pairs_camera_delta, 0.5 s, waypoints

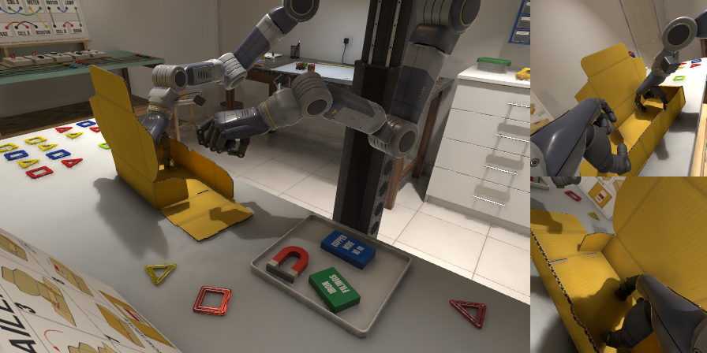R -274 -15 850, -2 89 46, -37 42 -83, 63, tips 14 5 124, 24 84 125, 7 82 124, -10 41 64, -21 39 58. L -105 -53 737, -45 69 56, 88 24 41, 25, tips 16 -19 107, 17 -74 107, 6 -44 72, -10 -40 65, -21 -39 58. Base. Camera 1209, 3 -88 -47

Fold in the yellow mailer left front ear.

R: position x=+0 y=+16 z=+12 rotation rx=+1.5 ry=+0.3 rz=-0.4 grip=-2 thumb thumb_x=+1 thumb_y=+5 thumb_z=+1 index index_x=+0 index_y=+1 index_z=+0 middle middle_x=+0 middle_y=+2 middle_z=+1 ring ring_x=+0 ring_y=+0 ring_z=+0 little little_x=+0 little_y=+0 little_z=+0 | L: position x=+4 y=+8 z=+6 rotation rx=-11.8 ry=+6.3 rz=+6.9 grip=+5 thumb thumb_x=+0 thumb_y=+3 thumb_z=+0 index index_x=+0 index_y=-4 index_z=+1 middle middle_x=+0 middle_y=+0 middle_z=+2 ring ring_x=+0 ring_y=+0 ring_z=+2 little little_x=+1 little_y=+0 little_z=+1 | base forward=+0 left=+0 turn_left=+0.0
